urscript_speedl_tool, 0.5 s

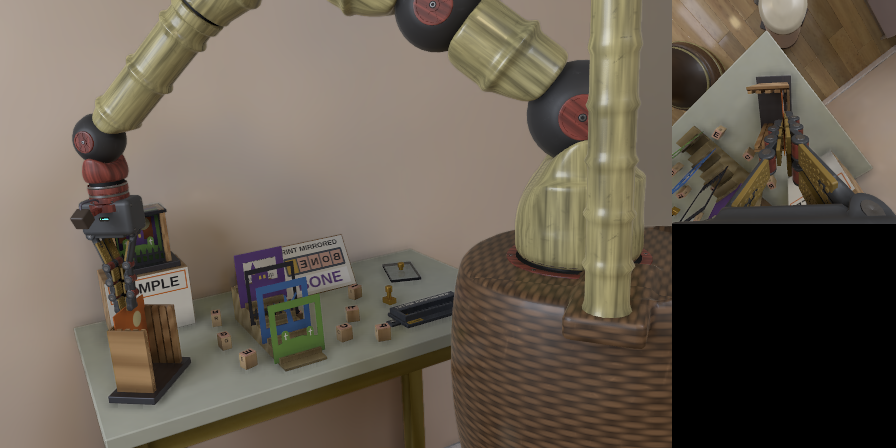R -389 383 1023, 0 100 0, -98 0 19, 1. Base. Camera 539, -2 26 97, 100 7 0

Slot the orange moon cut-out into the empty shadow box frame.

speedl(in_tool([0.001, -0.001, 0.023, 0.00, 0.00, 0.00]), a=5)
rq_move(224)
set_base([0.000, 0.000, 0.000])
